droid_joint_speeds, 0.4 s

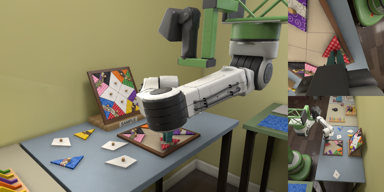R joints -86 81 99 134 -77 -89 58, 588 95 882, 0 0 -100, -96 29 0, 9. Torso joints 379. Base. Camera 70 769 1290, 67 -69 -26, -72 -70 0

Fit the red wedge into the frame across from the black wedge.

[-0.01, -0.04, 0.06, -0.02, 0.07, 0.02, 0.02, 1.00, 0.000, 0.000, 0.000, 0.000]
